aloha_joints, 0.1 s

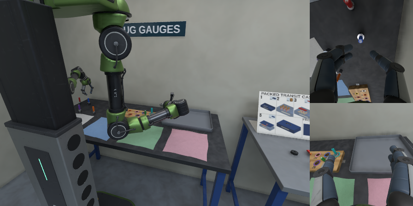R joints 57 -9 116 78 -107 27, 457 -398 180, 93 7 -37, 8 -100 0, 126, tips 0 -75 146, 12 74 147, -12 74 147. L joints 28 35 71 28 -77 136, 663 478 122, -1 0 -100, 96 -28 -1, 40, tips 0 29 145, 12 -28 146, -12 -29 146. Torso joints 696. Base. Camera -465 -545 577, 89 26 -38, 28 -96 1
[0.494, 0.603, 1.243, 0.483, -1.341, 2.377, 0.32, 0.000, 0.029, 0.145, 0.012, -0.028, 0.146, -0.012, -0.029, 0.146, 0.993, -0.160, 2.020, 1.355, -1.869, 0.468, 1.00, 0.000, -0.075, 0.146, 0.012, 0.074, 0.147, -0.012, 0.074, 0.147, 0.696, 0.000, 0.000, 0.000]

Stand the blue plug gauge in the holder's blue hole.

[0.511, 0.614, 1.131, 0.490, -1.244, 2.330, 0.32, 0.000, 0.029, 0.145, 0.012, -0.028, 0.146, -0.012, -0.029, 0.146, 0.994, -0.160, 2.020, 1.355, -1.869, 0.468, 1.00, 0.000, -0.075, 0.146, 0.012, 0.074, 0.147, -0.012, 0.074, 0.147, 0.695, 0.000, 0.000, 0.000]
